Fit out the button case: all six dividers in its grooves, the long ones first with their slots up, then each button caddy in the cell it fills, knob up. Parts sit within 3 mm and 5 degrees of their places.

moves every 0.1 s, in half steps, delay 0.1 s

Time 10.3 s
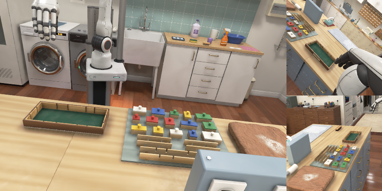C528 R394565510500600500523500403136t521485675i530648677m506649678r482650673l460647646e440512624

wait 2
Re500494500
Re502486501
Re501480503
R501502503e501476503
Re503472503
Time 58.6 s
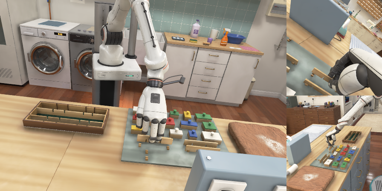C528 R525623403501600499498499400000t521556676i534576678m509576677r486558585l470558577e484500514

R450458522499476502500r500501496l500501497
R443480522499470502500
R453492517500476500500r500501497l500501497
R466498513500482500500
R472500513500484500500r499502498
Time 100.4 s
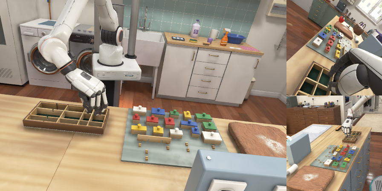C528 R464620429504600500597496478012t521550677i534584678m509584678r486558592l470556584e448498512

R556494467499536502500
R556496467497538501500
R558498469497538501500
R557498471497538501500
R559498472497536501500
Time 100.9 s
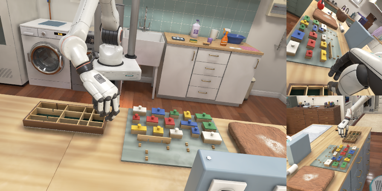C528 R480620420503600500583498445012t521550677i534584678m509584678r486557594l470556584e455495516

R560498475496536501500
R563498478496538501500
R562496480497538501500
R564498482497536501500
R563498484497536501500
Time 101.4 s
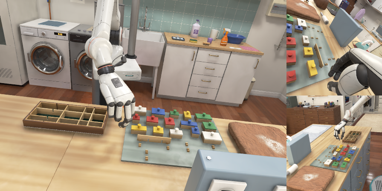C528 R497620414502600500559499419012t521550677i534584678m509584678r486557594l470556584e464493519

R555498490497530501500
R547496493497526501500
R542496496497524501500
R536496496497518501500
R529498497498514499500
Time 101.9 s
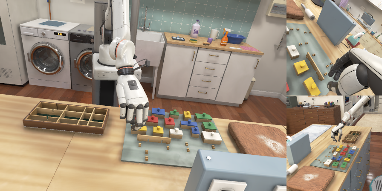C528 R509620412501600499539499408012t521550677i534584678m509584678r486557594l470556584e471493520

R524498498498512499500
R523498500500512500500
R523498500500514500500
R523498500500514500500
R525498500500514500500
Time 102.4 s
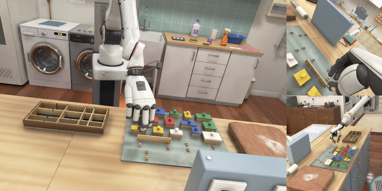C528 R515620411501600499529499404012t521550677i534584678m509584678r486557594l470556584e474493520

R526498499500514500500
R526498499500514500500
R523498500500514500500
R528500499500516500500
R539506497500524500500
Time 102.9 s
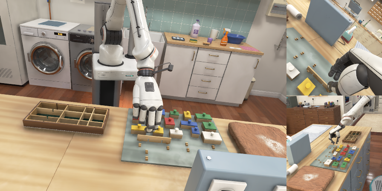C528 R523620411501600500512500401012t521550677i534584678m509584678r486557594l470556584e479495520

R548516496500528500500
R533528497499522502500
R511534500499514502500
R499522502
hold
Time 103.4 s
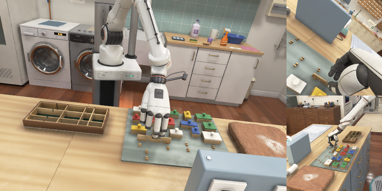C528 R529627410500600500497500400012t521550677i534584678m509584678r486557594l470556584e486499515

hold
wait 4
R496498501
hold
hold
hold
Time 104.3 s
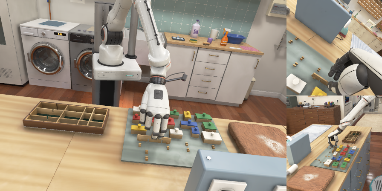C528 R529627410500600500498500400012t521550677i534584678m509584678r486557594l470556584e486499515

R500500506
R503502510
R502504507
R499508504
R499516504
R499522502
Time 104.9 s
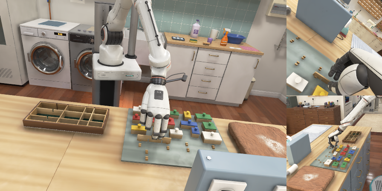C528 R530629411500600500497500400012t521550677i534584678m509584678r486557594l470556584e487500515

R497520501
R497512501
R497504501
hold
hold
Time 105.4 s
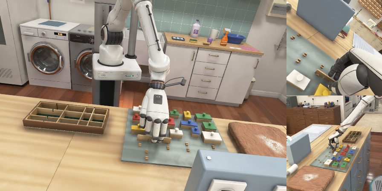C528 R530633411500600500498500400012t521550677i534584678m509584678r486557594l470556584e488501513

Rt500503500i500496500m500497500
Rt500505500i500494500m500495500
Rt500505500i500493500
Rt500505500i500493499m500495500
R497496501t500505500m500495500
R497480501t500500499i499499499m500495500
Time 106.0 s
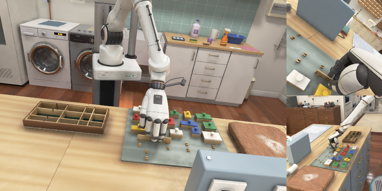C528 R530633411500600500498500400001t521554677i535576679m509577678r486557594l470556584e488501514

R497462503t501506498i498496499m500499499
R488440504t502515494i498492497m500496496r500501497l500501497
R475430506500502500500t503524492i498489496m499493495r500500496l501500496
R445442512500512500500t503524492i497489496m499490495r500500496l501501496
R419468518500524500500t503522492r500500496l501501496
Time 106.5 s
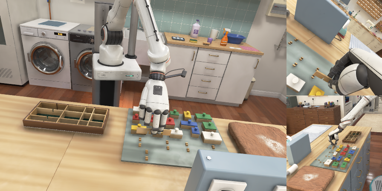C528 R523618412500600499494499400000t521557676i534575678m509577677r486557590l470556581e482494521

R410486521499532502500r500500496
R408496520499536502500i498488495r500501496l500501497
R410500519499536502500i498488495r500501496l500501497
R410500521499536504500
R412500522499538504500r499501496l500501497
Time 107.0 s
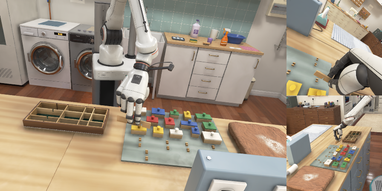C528 R499617417500600497462497408000t521557676i534575678m509577678r486558584l470558576e476490527

R410500519501538504500
R410500519501536504500r499501497l500501497
R410500521501536504500
R410500521501538504500r500502498
R410500519500538506500
